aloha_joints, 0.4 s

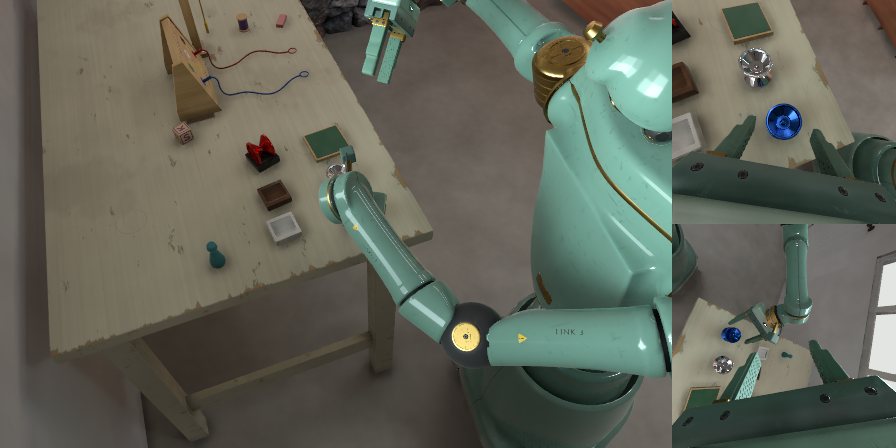R joints 84 83 -30 124 148 -96 116, 408 -280 354, 42 58 -70, 44 54 72, 68. L joints 78 -15 -69 60 106 -89 161, 454 -230 70, -20 -53 -82, -93 37 -1, 76. Torso joints 255. Camera 575 435 926, -6 -59 -80, -98 18 -6
[1.358, -0.258, -1.202, 1.056, 1.852, -1.559, 2.818, 0.69, 1.464, 1.452, -0.528, 2.161, 2.591, -1.671, 2.027, 0.62, 0.255]

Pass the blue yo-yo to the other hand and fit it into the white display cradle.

[1.296, -0.347, -1.229, 0.921, 1.769, -1.472, 2.722, 0.69, 1.464, 1.451, -0.528, 2.161, 2.591, -1.670, 2.027, 0.62, 0.255]
